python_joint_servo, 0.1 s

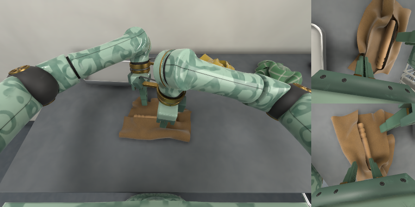R joints 72 19 -72 118 118 -133 58, 377 -27 917, 2 7 -100, 99 -14 1, 36. L joints 80 12 -78 70 137 -125 6, 472 42 878, -41 -7 -91, -91 12 40, 2. Torso joints 293. Base. Head 0 55. Camera 156 0 1317, 57 0 -82, 0 -100 0
right.servo_j([1.256, 0.332, -1.252, 2.055, 2.061, -2.316, 1.008])
right.gripper.move(0.036)
left.servo_j([1.393, 0.210, -1.360, 1.219, 2.384, -2.190, 0.105])
left.gripper.move(0.002)
torso.move(0.293)
base.move(0.000, 0.000, 0.000)
head.move(0.000, 0.960)

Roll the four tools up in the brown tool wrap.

right.servo_j([1.254, 0.333, -1.248, 2.055, 2.060, -2.315, 1.004])
right.gripper.move(0.039)
left.servo_j([1.391, 0.211, -1.361, 1.219, 2.381, -2.190, 0.104])
left.gripper.move(0.003)
